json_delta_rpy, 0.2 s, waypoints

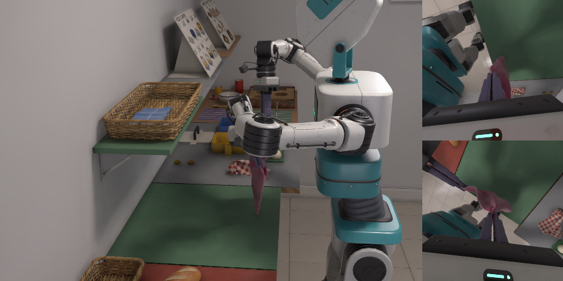R 307 -142 322, -2 20 -98, 39 -90 -20, 5. L 317 25 241, -20 -46 -87, 98 -12 -17, 3. Base. Camera 223 1676 892, 14 -93 -33, -99 -14 -2

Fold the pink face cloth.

{"right": {"position": {"x": -69.3, "y": 4.0, "z": -50.6}, "rotation": {"roll": 1.1, "pitch": 3.9, "yaw": 19.6}}, "left": {"position": {"x": -79.7, "y": 35.1, "z": 19.5}, "rotation": {"roll": 21.8, "pitch": -1.1, "yaw": 2.0}, "grip": 0.00}, "base": {"forward": 0.4, "left": 0.0, "turn_left": 0.0}}
